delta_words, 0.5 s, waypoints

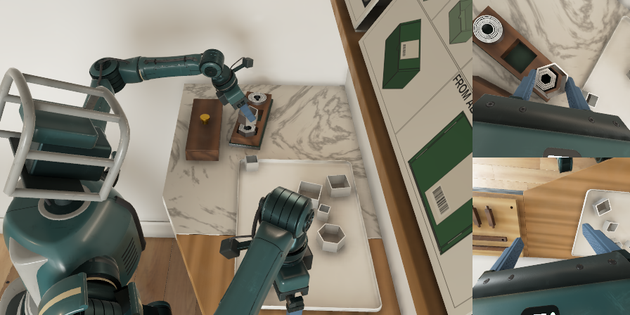R 75 739 501, 0 100 0, -27 0 96, 110. L 37 877 1239, 48 87 14, 30 -1 -95, 53. Base. Camera 986, 0 65 76, 100 0 0

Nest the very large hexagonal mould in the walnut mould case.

L down 19 away 7 ccw 1 close 9
